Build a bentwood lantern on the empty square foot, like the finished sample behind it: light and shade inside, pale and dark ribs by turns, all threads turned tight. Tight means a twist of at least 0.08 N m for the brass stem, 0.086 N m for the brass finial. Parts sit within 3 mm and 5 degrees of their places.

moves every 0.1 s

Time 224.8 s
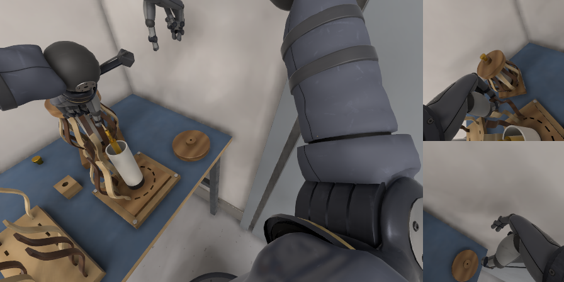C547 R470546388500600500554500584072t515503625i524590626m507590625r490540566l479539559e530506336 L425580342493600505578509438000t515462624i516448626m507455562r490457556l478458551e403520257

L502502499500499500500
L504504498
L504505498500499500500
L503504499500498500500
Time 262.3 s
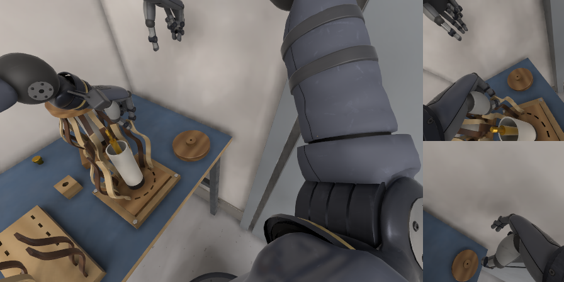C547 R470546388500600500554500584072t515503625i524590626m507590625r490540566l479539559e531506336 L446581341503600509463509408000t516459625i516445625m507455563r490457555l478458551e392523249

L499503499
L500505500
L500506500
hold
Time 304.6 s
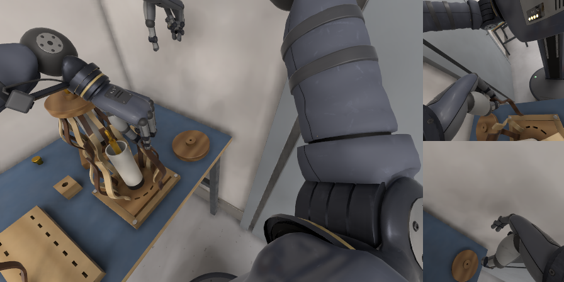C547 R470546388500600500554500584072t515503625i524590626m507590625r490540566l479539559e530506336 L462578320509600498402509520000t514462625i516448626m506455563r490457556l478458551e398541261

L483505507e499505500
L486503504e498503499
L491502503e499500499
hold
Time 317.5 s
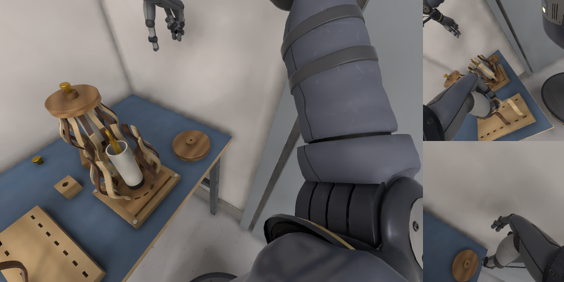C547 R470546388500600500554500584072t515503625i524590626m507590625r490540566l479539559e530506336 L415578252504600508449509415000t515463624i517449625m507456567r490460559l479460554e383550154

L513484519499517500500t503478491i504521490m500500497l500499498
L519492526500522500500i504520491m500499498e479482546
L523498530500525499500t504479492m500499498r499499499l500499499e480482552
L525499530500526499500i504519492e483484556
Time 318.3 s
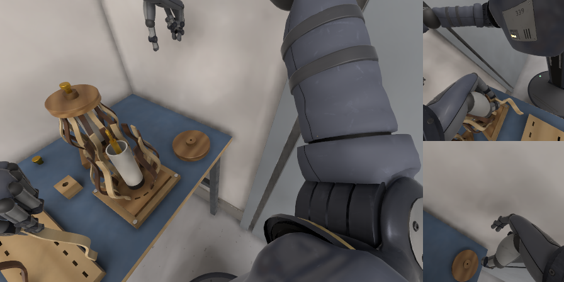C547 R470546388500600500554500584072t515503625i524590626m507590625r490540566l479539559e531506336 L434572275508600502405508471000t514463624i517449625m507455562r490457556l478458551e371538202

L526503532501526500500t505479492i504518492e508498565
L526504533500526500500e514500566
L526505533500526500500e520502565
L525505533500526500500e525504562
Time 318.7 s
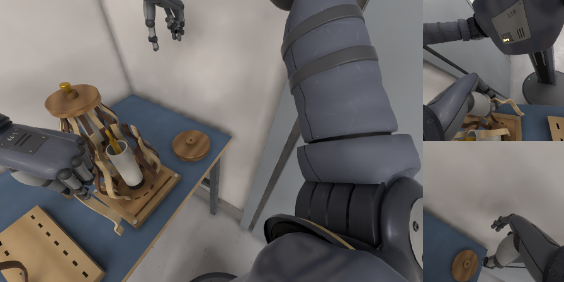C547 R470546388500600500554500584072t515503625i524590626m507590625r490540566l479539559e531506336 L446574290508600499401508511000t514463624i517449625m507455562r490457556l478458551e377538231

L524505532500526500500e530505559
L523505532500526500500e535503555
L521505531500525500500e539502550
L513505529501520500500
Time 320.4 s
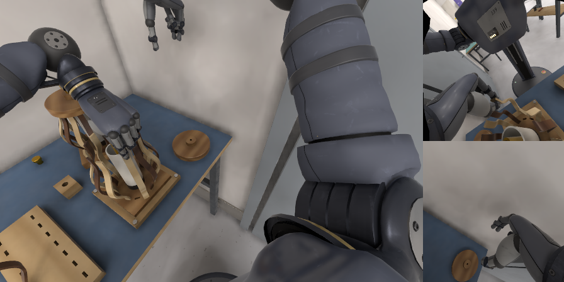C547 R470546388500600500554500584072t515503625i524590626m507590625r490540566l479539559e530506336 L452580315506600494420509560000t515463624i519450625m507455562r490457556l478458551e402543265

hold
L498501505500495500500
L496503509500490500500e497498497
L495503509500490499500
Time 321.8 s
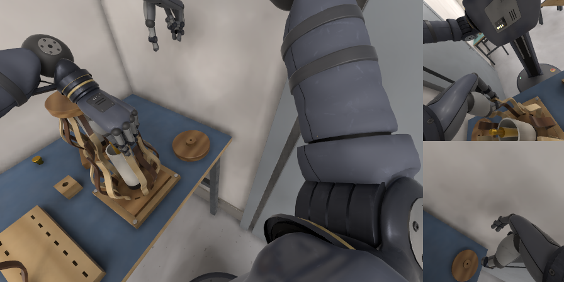C547 R470546388500600500554500584072t515503625i524590626m507590625r490540566l479539559e530506336 L450582319508600496412509547000t516463624i518449626m507455562r490457556l478458551e400544264

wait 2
L500501500
L500498500
L502495498
L505493495
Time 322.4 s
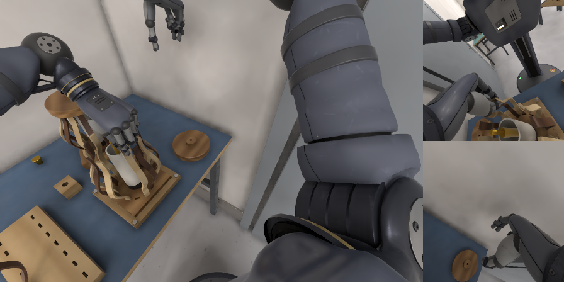C547 R470546388500600500554500584072t515503625i524590626m507590625r490540566l479539559e531506336 L451581319508600496412509548000t516463625i518449626m507455562r490457556l478458551e401543263

L505495494
L505497495
hold
hold
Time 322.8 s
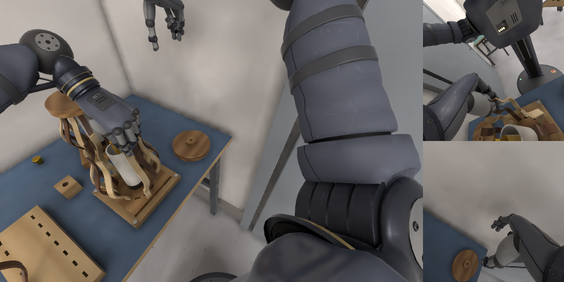C547 R470546388500600500554500584072t515503625i524590626m507590625r490540566l479539559e530506336 L453580317508600496412509548000t517463625i518449626m507455562r490457556l478458551e400543263

hold
hold
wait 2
Lt506478491i501517493
hold
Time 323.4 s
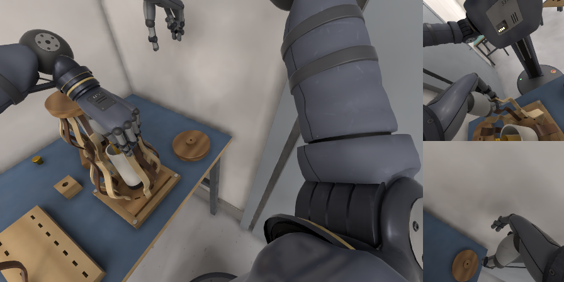C547 R470546388500600500554500584072t515503625i524590626m507590625r490540566l479539559e530506336 L453580317508600496412509548000t517463625i519449626m507455562r490457556l478458551e400543263

hold
L499500501500505500500
L498500502500510500500
L498500503500510501500
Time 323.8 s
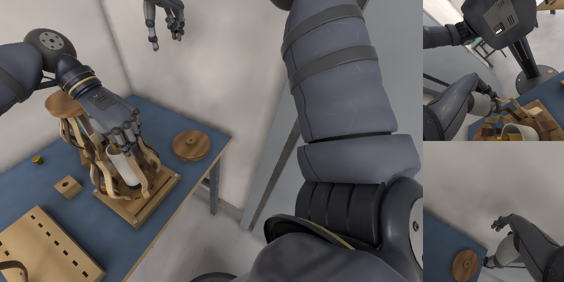C547 R470546388500600500554500584072t515503625i524590626m507590625r490540566l479539559e531506336 L452580318508600495416509554000t517463625i520449626m507455562r490457556l478458551e402543265

L498500503500508501500
hold
hold
hold
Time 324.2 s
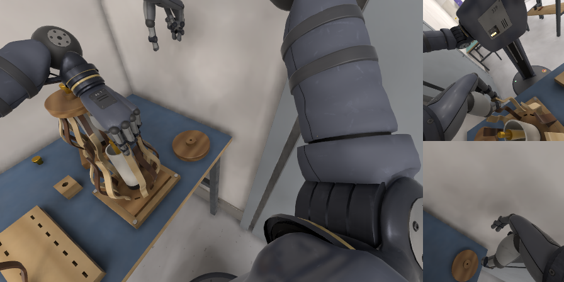C547 R470546388500600500554500584072t515503625i524590626m507590625r490540566l479539559e530506336 L452580318507600495420508560000t517463625i520449626m507455562r490457556l478458551e404543266

hold
hold
hold
hold
L499501503
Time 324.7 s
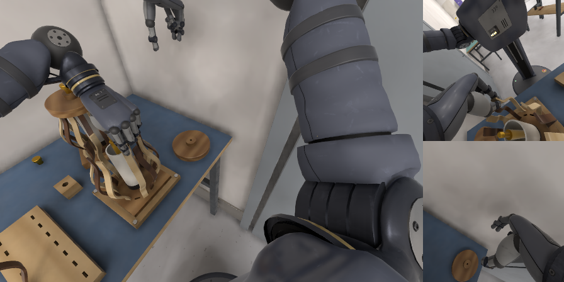C547 R470546388500600500554500584072t515503625i524590626m507590625r490540566l479539559e530506336 L452580319507600495420508560000t517463625i520449626m507455562r490457556l478458551e404543267

L498503506500499500500
L498504507500498500500e504499503
L499503506e504499503
L499502503e503500503
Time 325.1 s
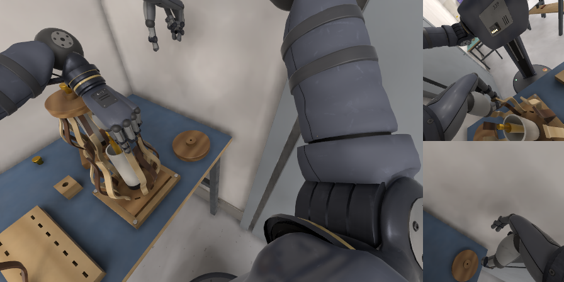C547 R470547388500600500554500584072t515503625i524590626m507590625r490540566l479539559e530506336 L451582321507600495419509558000t517463625i520449626m507455562r490457556l478458551e406543268

L500503501e501501501
L500505500e499502499
L500506499
hold
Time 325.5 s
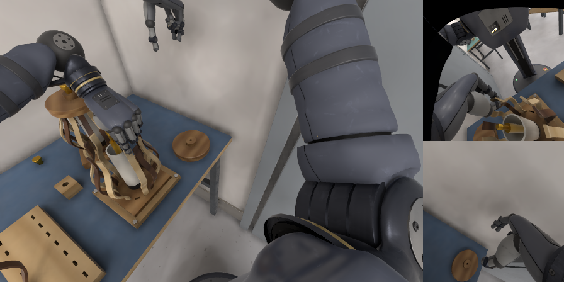C547 R470546388500600500554500584072t515503625i524590626m507590625r490540566l479539559e530506336 L451582321507600495419508558000t517463624i520449626m507455562r490457556l478458551e406543268

Lt506478491i500518492
L499505501
hold
hold
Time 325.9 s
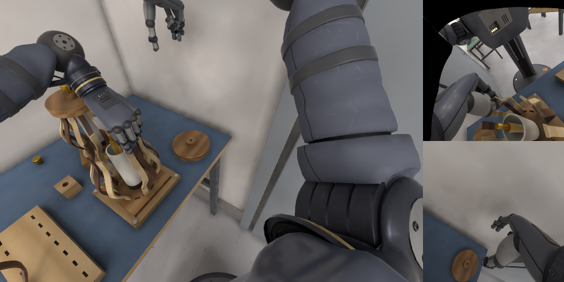C547 R470546388500600500554500584072t515503625i524590626m507590625r490540566l479539559e530506336 L451583322507600495419508558000t518462624i518448626m507455562r490457556l478458551e406543268

hold
L500500500
L500497500
L502495498t503480492i502519492
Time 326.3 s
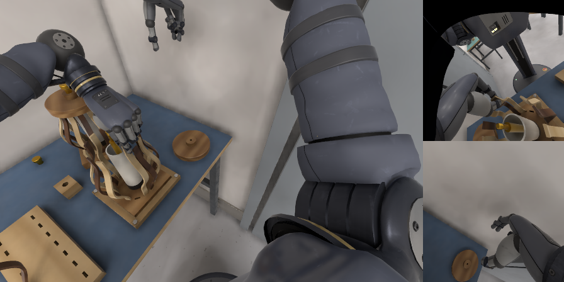C547 R470546388500600500554500584072t515503625i524590626m507590625r490540566l479539559e531506336 L451582321507600495419508558000t520462624i518448626m507455562r490457556l478458551e406543268

L505494495
L505495494
L504496495
L503498497
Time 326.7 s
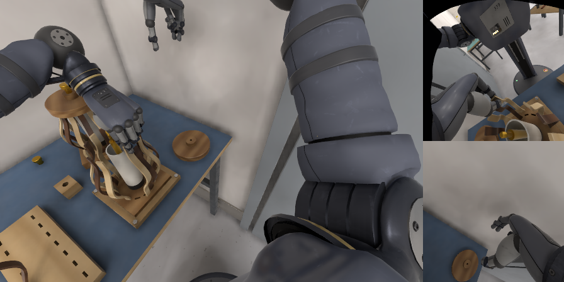C547 R470546388500600500554500584072t515503625i524590626m507590625r490540566l479539559e530506336 L453580319507600495419508558000t520462624i517448626m507455562r490457556l478458551e405543267

L501500499
Lt501480492
hold
hold
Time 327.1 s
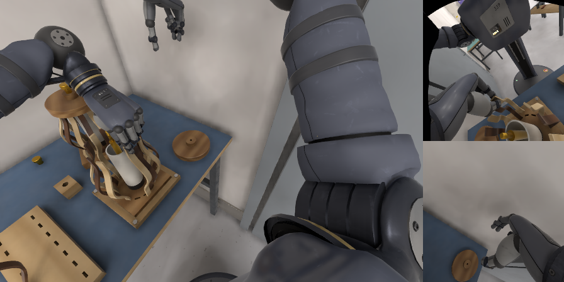C547 R470546388500600500554500584072t515503625i524590626m507590625r490540566l479539559e530506336 L453580319507600495419508558000t519462624i517448626m507455562r490457556l478458551e405543267

hold
hold
L500500500500506500500
L500500499500513500500t500481492
L501500499499516500500
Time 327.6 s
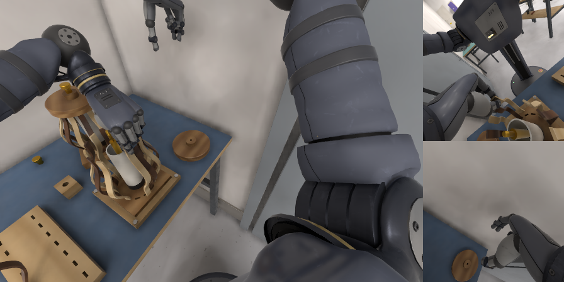C547 R470546388500600500554500584072t515503625i524590626m507590625r490540566l479539559e531506336 L453580319506600494427509568000t518461624i517448626m507455562r490457556l478458551e408543269

L501500499499515500500e515495508
L500500499500514500500
L499499498500512500500
L500500498500509500500
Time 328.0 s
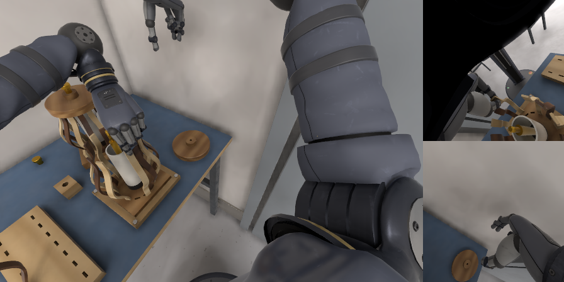C547 R470546388500600500554500584072t515503625i524590626m507590625r490540566l479539559e530506336 L453580318505600493442509581000t518461624i517447626m507455562r490457556l478458551e413542272

L500500499500506501500e506493502
hold
L500499500500501500500t499481493
L500500500
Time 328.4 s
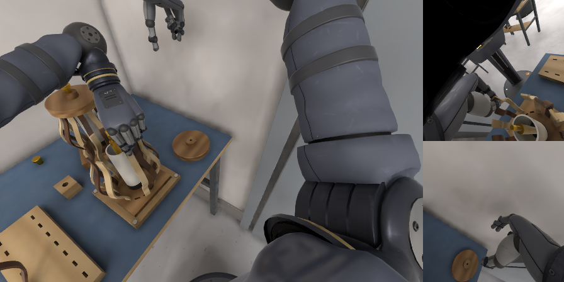C547 R470546388500600500554500584072t515503625i524590626m507590625r490540566l479539559e530506336 L453580318505600492445509583000t518462624i517447626m507455562r490457556l478458551e415540272

hold
hold
hold
hold
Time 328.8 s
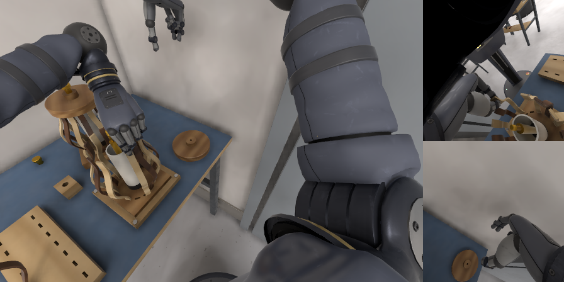C547 R470546388500600500554500584072t515503625i524590626m507590625r490540566l479539559e530506336 L453580318505600492445509583000t517462624i517447626m507455562r490457556l478458551e415540272

L497501501500497500500
L494503503500493500500
L493503504500493500500
L494502503500495500500
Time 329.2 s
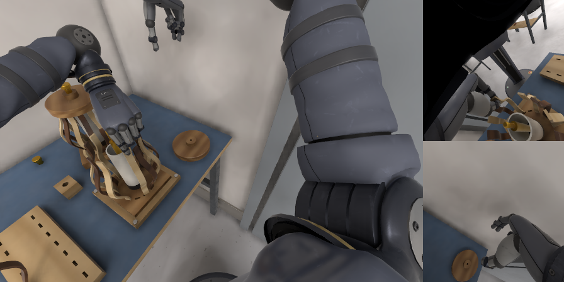C547 R470546388500600500554500584072t515503625i524590626m507590625r490540566l479539559e531506336 L451581320505600493438509578000t517462624i517447626m507455562r490457556l478458551e414541272

L497503501500497500500
L499504500
L500505500
L500505500
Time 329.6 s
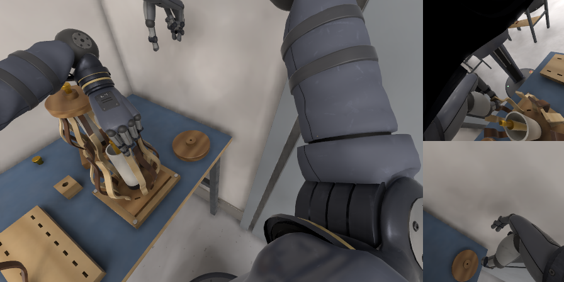C547 R470546388500600500554500584072t515503625i524590626m507590625r490540566l479539559e530506336 L450583320505600493437509577000t517462624i517447626m507455562r490457556l478458551e413542271

hold
L500501500
Lt499481492i503520491
hold
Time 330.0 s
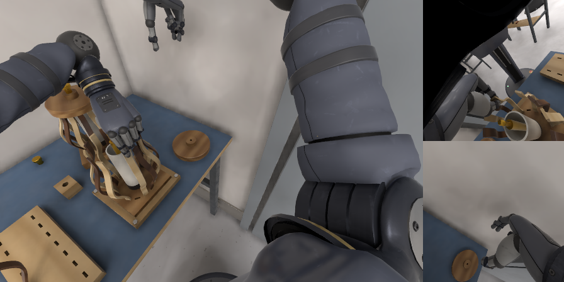C547 R470546388500600500554500584072t515503625i524590626m507590625r490540566l479539559e530506336 L450584320505600493437509577000t517461624i518447626m507455562r490457556l478458551e412542272

hold
hold
L499503495
L499507491
L499511493e492501495
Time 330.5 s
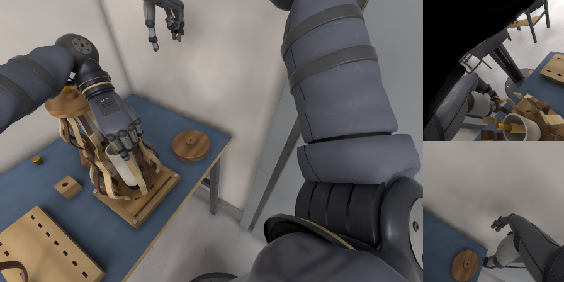C547 R470546388500600500554500584072t515503625i524590626m507590625r490540566l479539559e530506336 L450585318505600493437509577000t517461624i519447626m507455562r490457556l478458551e410543270

L499511497e496501497
L500507499e498504499
L500504500e499502499
Le500501500
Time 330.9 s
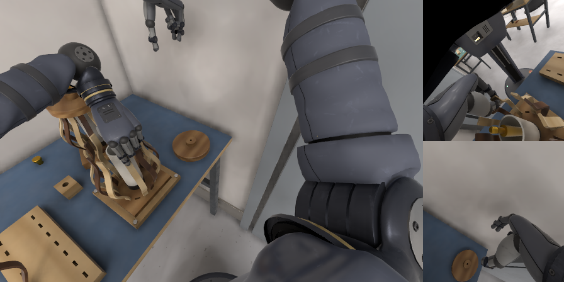C547 R470547388500600500554500584072t515503625i524590626m507590625r490540566l479539559e530506336 L450588317505600493437509577000t517461624i519447626m507455562r490457556l478458551e409544270

hold
hold
Lt499487495i501517493
Lt500495498i500505498
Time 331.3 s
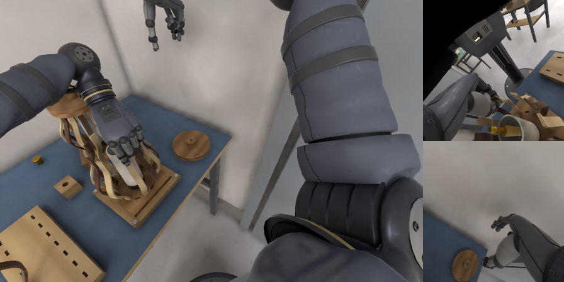C547 R470546388500600500554500584072t515503625i524590626m507590625r490540566l479539559e530506336 L450588317505600493437509577000t518461624i522447626m507455562r490457556l478458551e409544270

Lt499500500i498499500
Lt499500500i495497500
Lt500503500i499497500
L500498500t500504500i499496500
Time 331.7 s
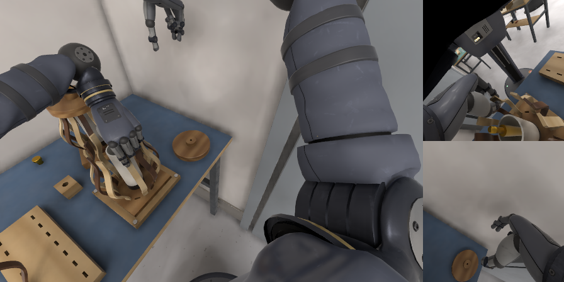C547 R470546388500600500554500584072t515503625i524590626m507590625r490540566l479539559e530506336 L450588317505600493437509577000t517464624i520444626m507455562r490457556l478458551e409544270

L500488500t499510500i497489499m500501505r500500503l501502502
L500477499501499500500t499507500i497491499m500501506r500501504l501502505
L498472497501497500500t499504500i497494499m500500507r500502507l500501504
L494473493500494500500i497499500m500500506r500501504l500501503
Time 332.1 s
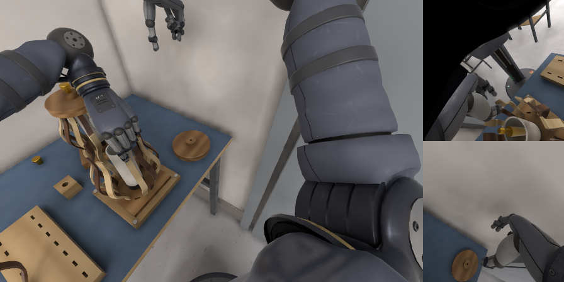C547 R470546388500600500554500584072t515503625i524590626m507590625r490540566l479539559e530506336 L449580317505600494435508576011t516471624i517434625m507456568r490459560l479460555e408540269

L487481485500485500500i498500500m500500505r500499503l500500502e472488477
L481490476501476500500r500500502e455491461
L474495469501471500500m500500502r500500502l500500502e448495448
L471497467501469499500e450498441
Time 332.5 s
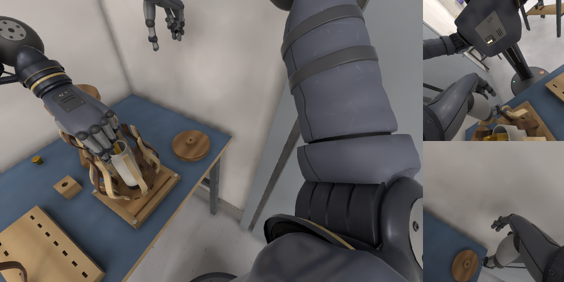C547 R470546388500600500554500584072t515503625i524590626m507590625r490540566l479539559e530506336 L442574308506600497415507552011t516472624i515434626m507456573r490459564l478460557e392536254

L470497467501468499500r500500502l500500502e456498436
L470496467501467500500r500501501e464497434
L470496467500467500500r500501501l501500501e471499431
L469498467500468500500e478502431
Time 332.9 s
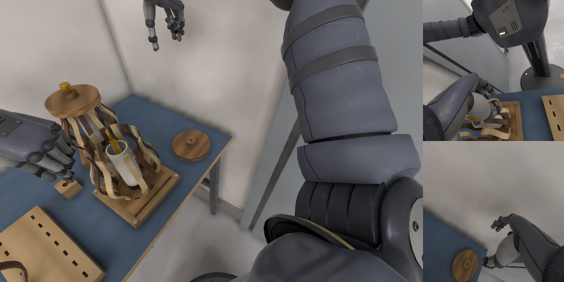C547 R470546388500600500554500584072t515503625i524590626m507590625r490540566l479539559e530506336 L430573296507600501401506512011t516472624i515434626m507456574r490459566l478461559e375535225

L468499467500468500500e485503431
L468500468500468500500e492503432
L468501468500468499500e498506432
L469503468500469499500e503510434
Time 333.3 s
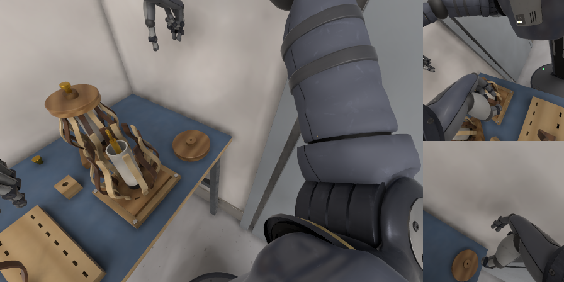C547 R470546388500600500554500584072t515503625i524590626m507590625r490540566l479539559e531506336 L414573280505600505410507458011t516472624i515434626m507456574r490460566l479461559e371537195

L470503468500469499500e508513438
L471503469499470499500e512513442
L473505472499473499500
L478508477500477499500
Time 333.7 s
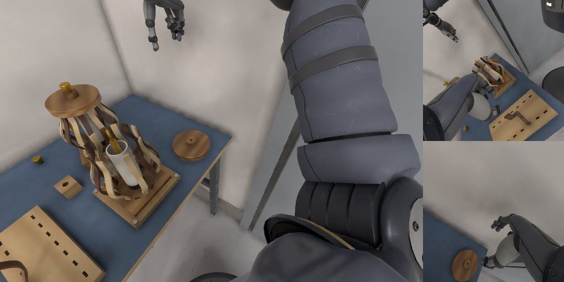C547 R470546388500600500554500584072t515503625i524590626m507590625r490540566l479539559e530506336 L401575267505600507437508423011t516472624i515434626m507456574r490460566l479461559e375543170

L486515486500485499500
L493522493500493500500
L497523498
L499521500
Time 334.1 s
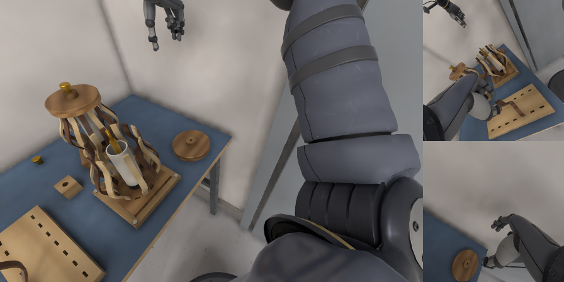C547 R470546388500600500554500584072t515503625i524590626m507590625r490540566l479539559e530506336 L397583263504600508449509414011t516472624i515434626m507456574r490460566l479461559e379548162

L500516500
L500511500500500500500
hold
hold
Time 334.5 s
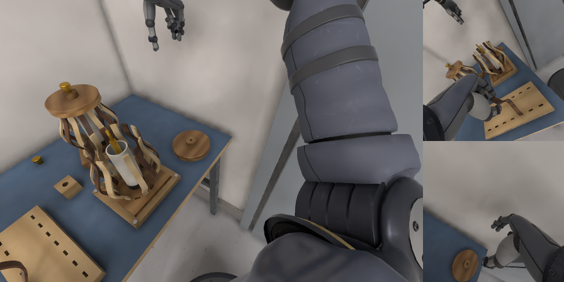C547 R470546388500600500554500584072t515503625i524590626m507590625r490540566l479539559e530506336 L397588263504600508449509414011t516472624i515434626m507456574r490460566l479461559e379549161

hold
Lt499495500i500505500
hold
Li501506500
Lt500496500i501506500
